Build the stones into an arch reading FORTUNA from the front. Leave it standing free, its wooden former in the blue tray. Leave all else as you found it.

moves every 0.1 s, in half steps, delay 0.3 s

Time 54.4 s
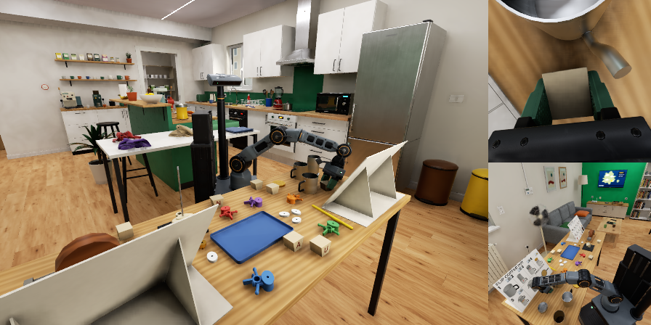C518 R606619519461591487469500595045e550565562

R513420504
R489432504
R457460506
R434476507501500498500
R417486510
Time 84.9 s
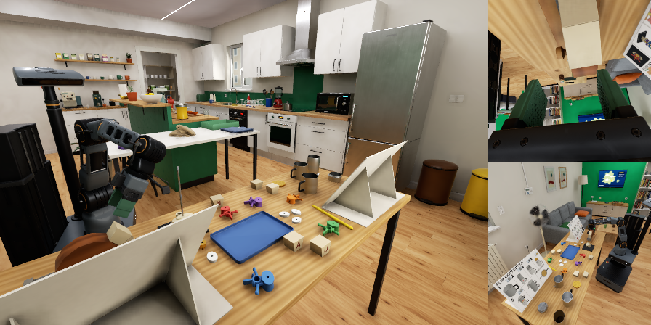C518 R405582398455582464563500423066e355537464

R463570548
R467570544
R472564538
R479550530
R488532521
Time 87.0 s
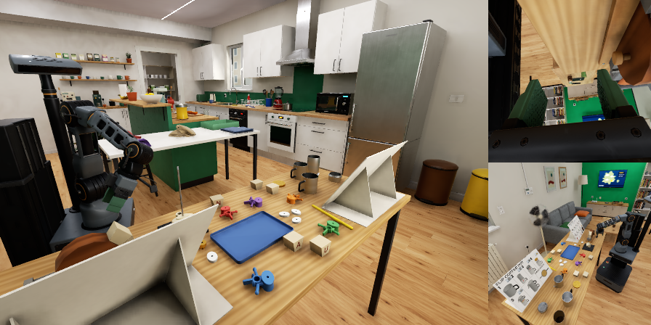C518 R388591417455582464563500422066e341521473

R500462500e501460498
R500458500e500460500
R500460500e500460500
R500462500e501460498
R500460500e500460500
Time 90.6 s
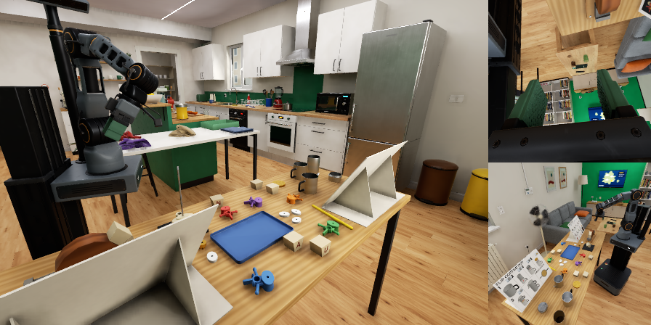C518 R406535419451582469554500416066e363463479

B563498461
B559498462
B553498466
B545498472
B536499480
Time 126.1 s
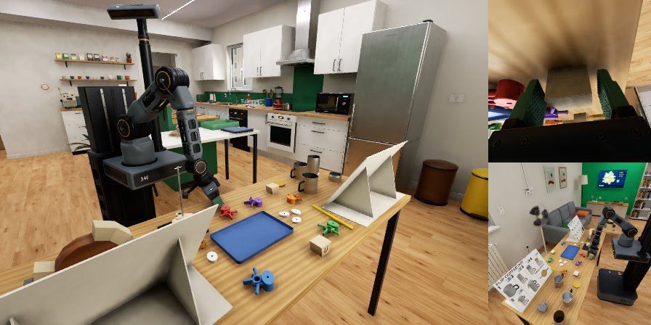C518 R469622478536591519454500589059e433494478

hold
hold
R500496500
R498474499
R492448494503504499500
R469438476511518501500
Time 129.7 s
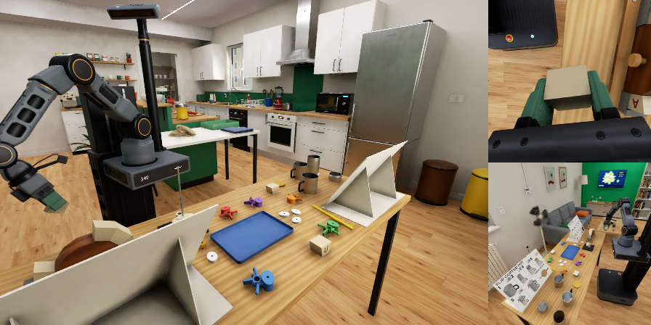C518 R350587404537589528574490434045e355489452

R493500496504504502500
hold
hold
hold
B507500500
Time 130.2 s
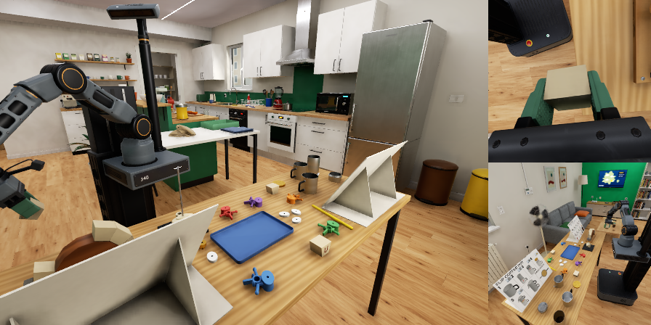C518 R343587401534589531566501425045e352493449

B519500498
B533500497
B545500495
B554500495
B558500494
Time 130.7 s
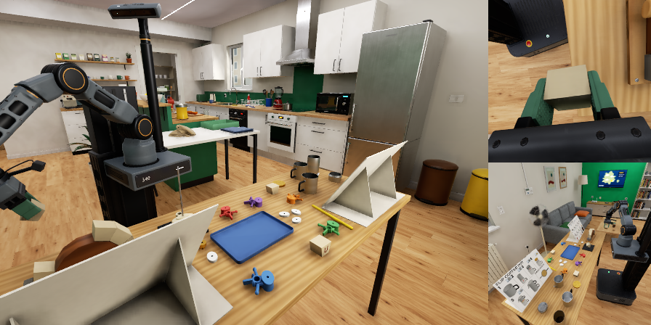C518 R349587396535589531566500424045e358493444

B560500493
B559499493
B554499494
B545500497
B535500499
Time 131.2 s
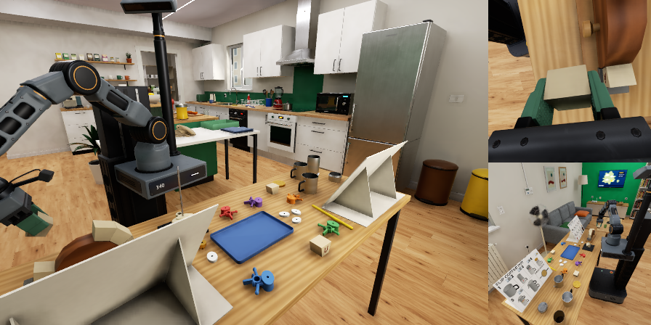C518 R372587374535589530564501423045e381493424

B522500498
hold
hold
hold
hold
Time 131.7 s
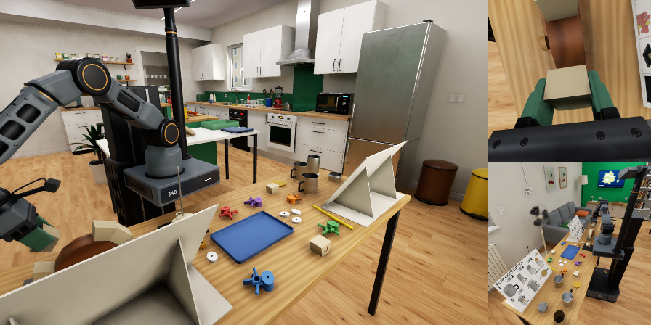C518 R382587366535589530563501422045e392493414

hold
hold
R496516498
R494534495
R499540497
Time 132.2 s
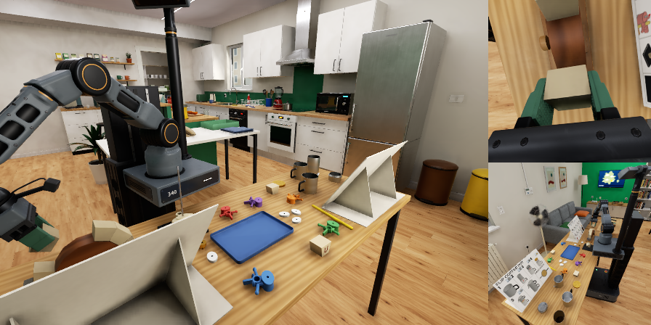C518 R381587366536589530563501422045e392493414

R505532503
R504518504
hold
R500500500
hold
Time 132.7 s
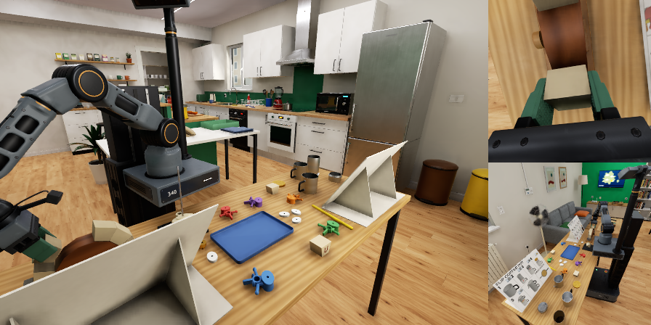C518 R381595366535589530563501423045e391498411

R502500501
R502508501
R503514499
R501516498
R499514497497500501500
R497512496
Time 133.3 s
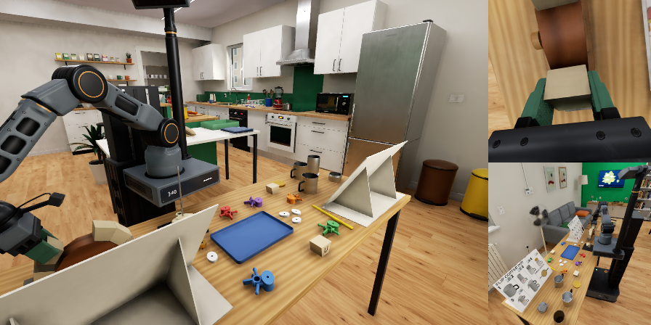C518 R382597366536589530563501422045e391498411

R496510498500500500500
R496506498
hold
hold
R500500500500500500521
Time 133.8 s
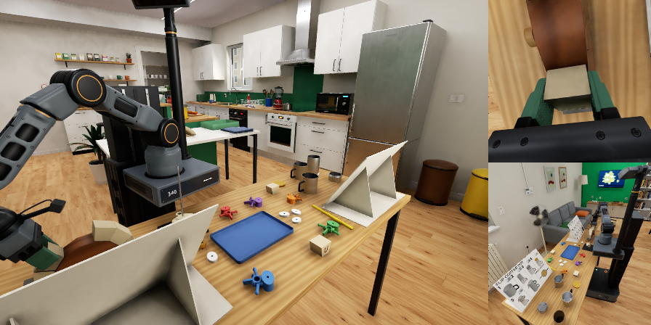C518 R381600366535589529563500423045e390501410

hold
hold
hold
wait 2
R500496500
R492478494
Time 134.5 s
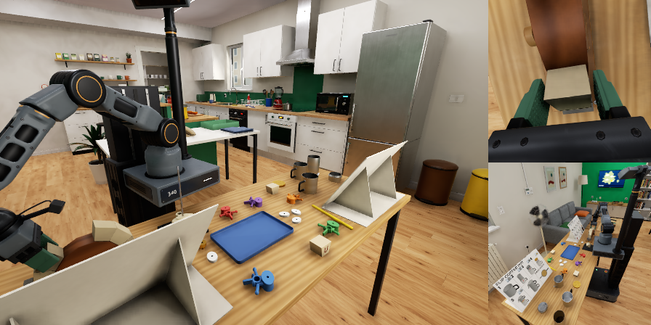C518 R381600366535589529563500422065e390501410

R484456488
R485438486
R497432492
R533444510
R572462527500500500500
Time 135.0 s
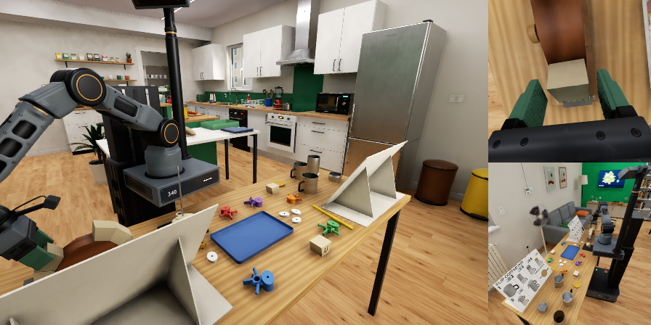C518 R378592363535589529563500422066e390498411

R592472534
R596476536
R593478537500500500500
R594480535
R598478537
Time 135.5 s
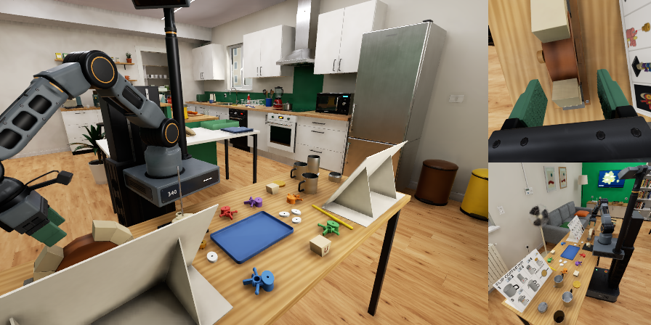C518 R394581369535589529563500422066e401484419

R596478536500502500500
R596482536
R599484534498500499500
R599488531
R599492529500500500500
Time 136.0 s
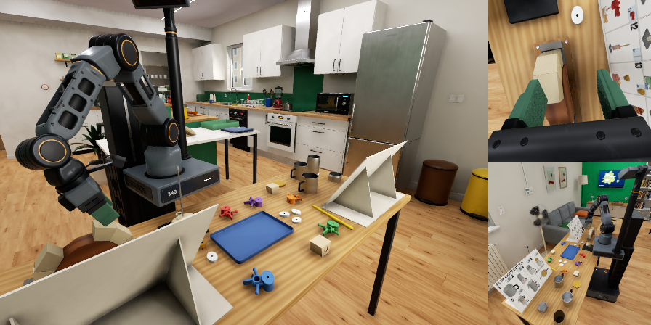C518 R420576380534590528563501422066e413474430

R601496526
R604500525
R605504523
R604508520500502500500
R601514517
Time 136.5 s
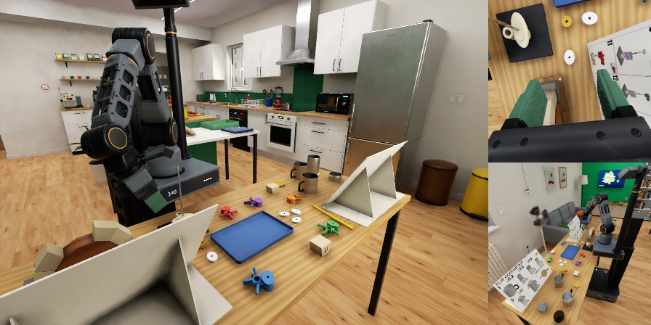C518 R447573388533590528563501422066e423471437

R602516515498500499500
R603520513
R603524509
R604528507
R600530505500502500500
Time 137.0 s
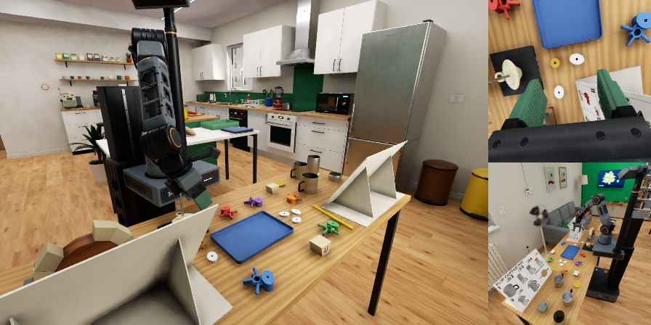C518 R477577394533591527563501422066e435473436

R600534505
R601536503
R600538500
R600540500
R600540500498502499500
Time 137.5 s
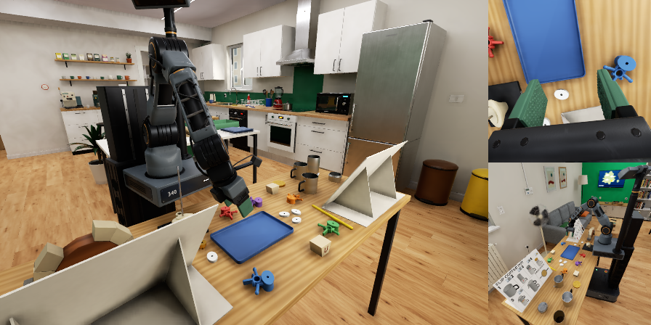C518 R502585397532591527562501422066e450482431

R600538500
R598538500
R594540500498500499500
R591540501
R586540502
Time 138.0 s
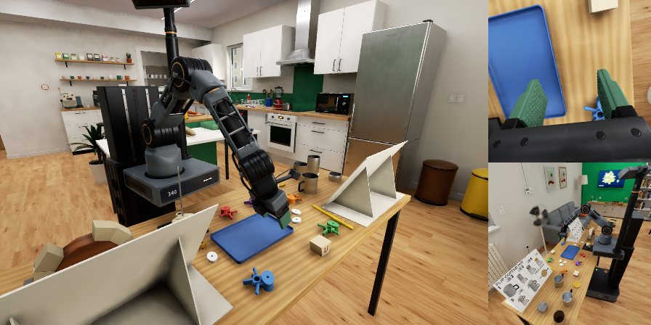C518 R529595397532591526562501421066e466497428

R576542504
R565544503
R548544506500502500500
R532540507
R514524503
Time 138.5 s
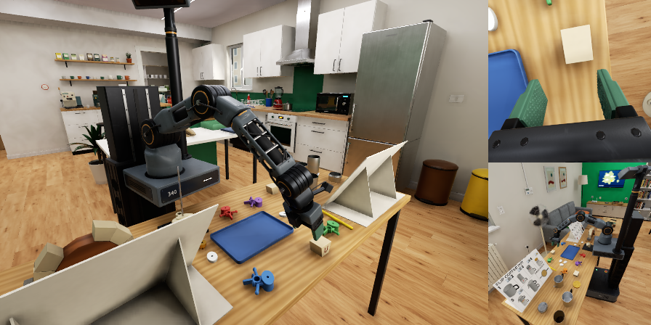C518 R552606399532591526562501421066e479516427

R504508500498500499500
R500502500
hold
hold
hold
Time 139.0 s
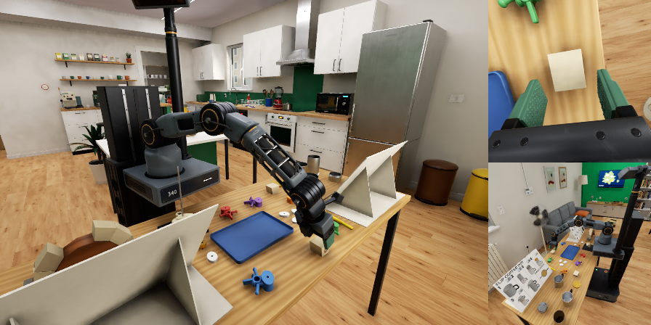C518 R557612400532591525561501421066e481523428

hold
R501500498
hold
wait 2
R502512505
R505526509
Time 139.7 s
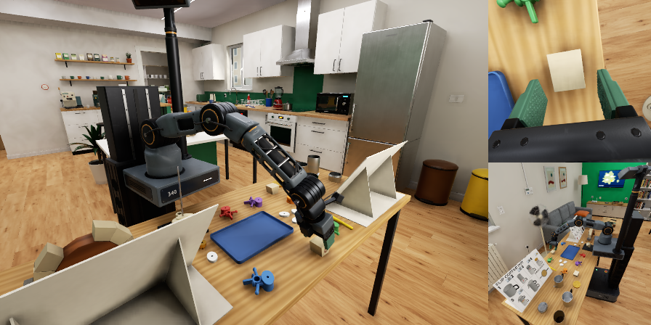C518 R557613400532591525561500421066e481523428

R506534510
R509532509
R509528509
R508524506
R504514504
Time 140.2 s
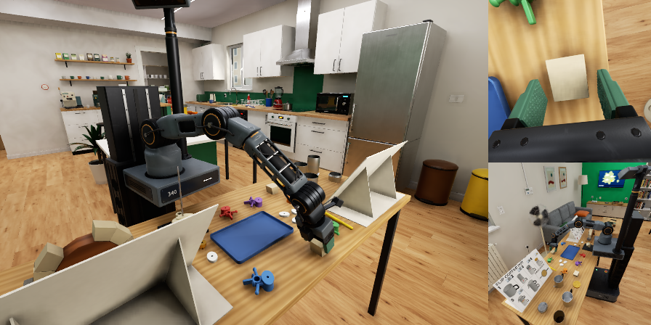C518 R559619402532591525561501421066e483528428

R502506501
R500500500
hold
R500500500500500500467
hold
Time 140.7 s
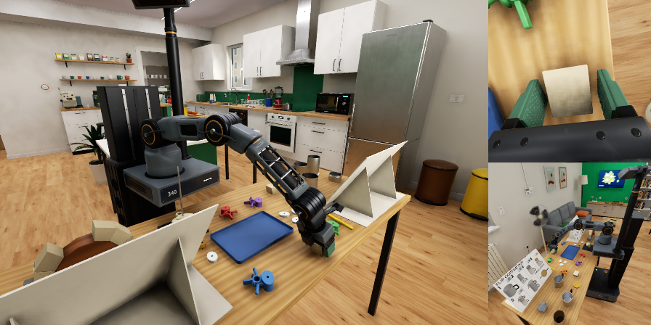C518 R560622403532591525561500421066e484531428

hold
hold
hold
hold
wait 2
R500494500
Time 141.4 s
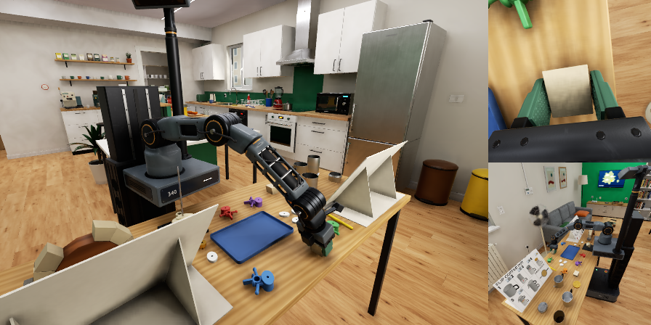C518 R560622403532591525561500421045e484531428

R496472498
R489446499498494499500
R465434498492480498500
R437434496487468498500
R419440493486458497500
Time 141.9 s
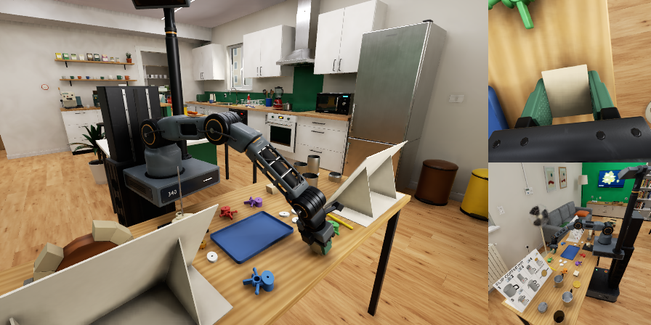C518 R560618403532591525562500421045e483526429

R408448492484450496500
R403454492481448497500
R403454492481448497500
R403454492481450497500
R403454492481450497500
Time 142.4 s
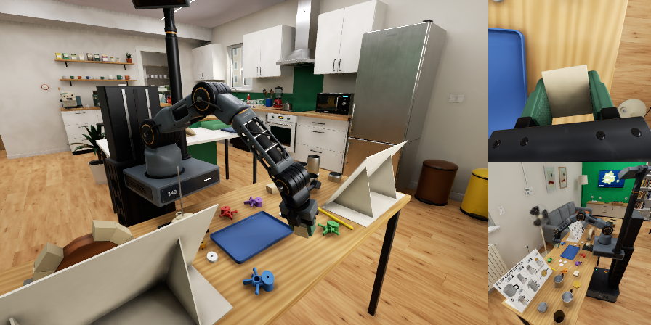C518 R540603401527594523585488449045e472501429

R403454492481448497500
R403456492481448497500
R402456490481448497500
R402458490483450498500
R401462489485450499500
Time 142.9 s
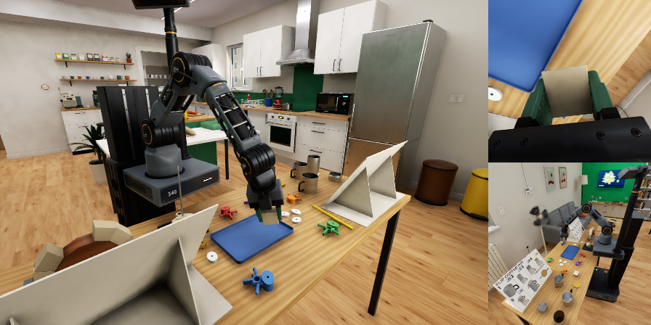C518 R514590399521596517598479497045e456483434

R400466486485450499500
R400470486485448499500
R401472484487450500500
R397474483487450498500
R398478481489450499500
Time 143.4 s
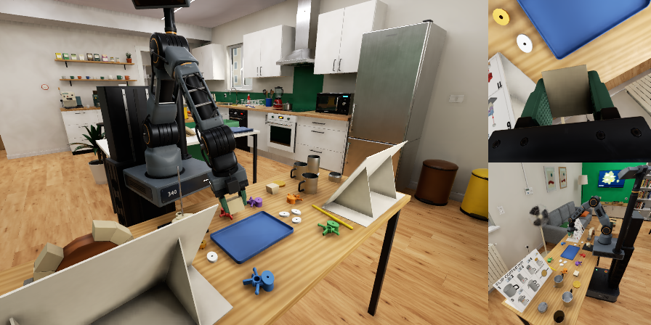C518 R487580395518598511587479545045e440472440

R398484481488450501500
R396486480488452501500
R397490478490452502500
R395492477492452503500
R396496475494452504500
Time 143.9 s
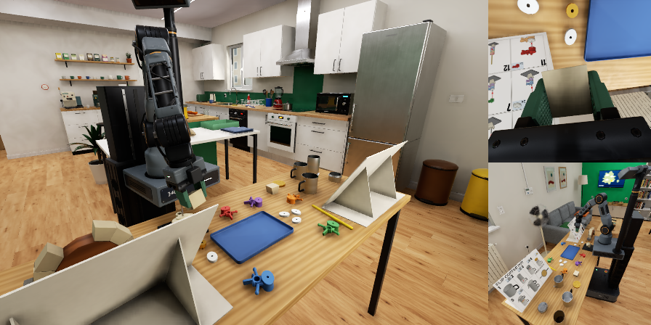C518 R457573390515599507552486584045e427468445

R396500475494454504500
R395504473494454504500
R395504473496456504500
R397504474496456504500
R397506474494454504500
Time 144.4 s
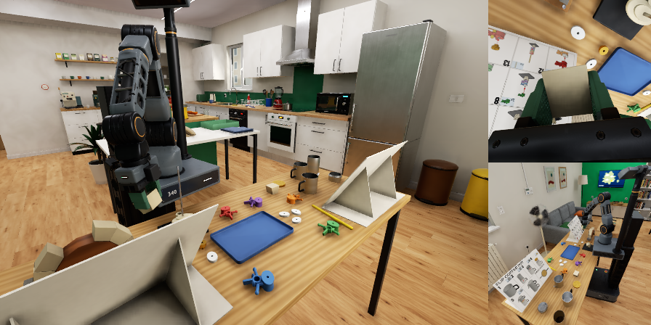C518 R432573384512599506515492599045e420468444

R398508472494454504500
R402512474496456504500
R411520476496456504500
R422530482496458504500
R442544487494462504500
